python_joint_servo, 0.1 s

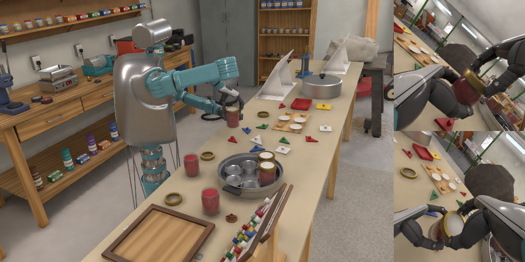R joints 112 29 -112 126 61 -91 126, 448 -130 175, 0 1 -100, 89 -45 0, 66, tips 15 8 124, 24 88 126, 7 88 126. L joints 41 20 -67 89 127 -6 -2, 450 -125 115, -22 -97 -9, -98 22 0, 62, tips 14 -8 124, 24 -86 125, 6 -86 125. Torso joints 302. Base. Camera -122 -1587 818, 22 87 -44, 96 -28 -8
right.servo_j([1.961, 0.501, -1.956, 2.194, 1.066, -1.588, 2.202])
right.gripper.move(0.066)
right.move_thumb(0.015, 0.008, 0.124)
right.move_index(0.024, 0.088, 0.126)
right.move_middle(0.007, 0.088, 0.126)
left.servo_j([0.708, 0.346, -1.178, 1.546, 2.214, -0.101, -0.039])
left.gripper.move(0.062)
left.move_thumb(0.014, -0.008, 0.124)
left.move_index(0.024, -0.086, 0.125)
left.move_middle(0.006, -0.086, 0.125)
torso.move(0.302)
base.move(0.000, 0.000, 0.000)

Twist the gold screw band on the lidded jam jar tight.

right.servo_j([1.920, 0.369, -1.914, 2.033, 1.265, -1.777, 2.525])
right.gripper.move(0.051)
right.move_thumb(0.018, 0.044, 0.117)
right.move_index(0.022, 0.069, 0.125)
right.move_middle(0.007, 0.070, 0.123)
left.servo_j([0.698, 0.343, -1.171, 1.541, 2.212, -0.106, -0.044])
left.gripper.move(0.048)
left.move_thumb(0.017, -0.043, 0.117)
left.move_index(0.022, -0.066, 0.123)
left.move_middle(0.006, -0.067, 0.121)
torso.move(0.304)
